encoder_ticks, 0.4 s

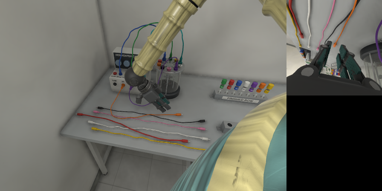R joints 123 2 32 110 -61 -72 0, 596 -106 89, -17 -61 -78, 96 -27 1, 26. Torso joints 661. Base. Camera 134 133 602, 73 -20 -66, -27 -96 -1
3443,2070,2417,3300,1352,1234,2047,26,661,0,0,2048

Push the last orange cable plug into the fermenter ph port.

3436,2067,2409,3293,1332,1235,2023,26,661,0,0,2048
